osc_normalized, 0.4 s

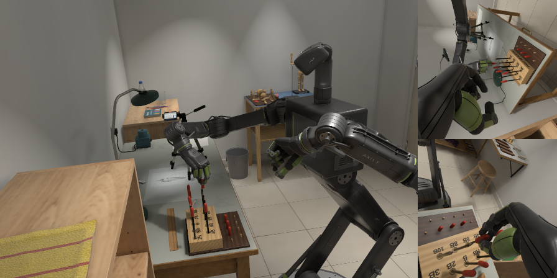R 487 -107 236, -1 0 -100, -53 85 0, 3, tips 15 37 124, 24 56 125, 6 53 125, -10 43 55, -22 42 51. L 373 262 401, 65 -18 -74, 28 96 2, 10, tips 18 -29 106, 18 -64 108, 7 -44 74, -10 -40 66, -21 -39 60. Base. Camera 788 1033 837, -27 -90 -34, -94 32 -8

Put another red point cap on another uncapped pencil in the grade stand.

[0.005, -0.024, -0.059, 0.000, 0.000, 0.000, 1.00, 0.000, 0.000, 0.000, 0.000, 0.000, 0.000, 0.000, 0.000, 0.000, 0.000, 0.000, 0.000, 0.000, 0.000, 0.000, 0.000, 0.000, 0.000, 0.000, 0.000, 0.000, 0.80, 0.000, 0.000, 0.000, 0.000, 0.000, 0.000, 0.000, 0.000, 0.000, 0.000, 0.000, 0.000, 0.000, 0.000, 0.000, 0.000, 0.000, 0.000]
